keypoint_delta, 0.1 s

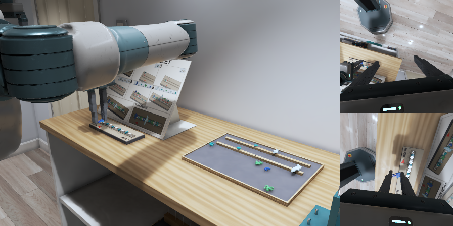R -261 389 1014, 0 100 -1, 69 1 72, 28. L -557 154 1053, 0 100 0, -94 0 34, 128. Base. Camera 456, 0 34 94, 100 1 0

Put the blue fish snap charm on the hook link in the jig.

R469508553518500526483500479 L500500500 B500500500
